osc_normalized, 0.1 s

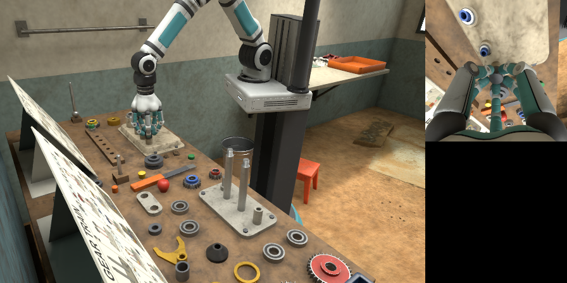R 544 196 83, 0 0 -100, -56 83 0, 25, tips 0 -20 147, 20 -6 147, 12 17 147, -12 17 147, -20 -6 147. Base. Camera 588 1258 572, -24 -86 -45, -97 25 4

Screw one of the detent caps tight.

[0.000, 0.000, 0.000, 0.000, 0.000, 0.000, 0.89, 0.000, 0.000, -0.012, 0.000, -0.002, -0.012, -0.001, 0.003, -0.011, 0.002, -0.005, -0.012, -0.004, -0.003, -0.013, 0.000, 0.000, 0.000]
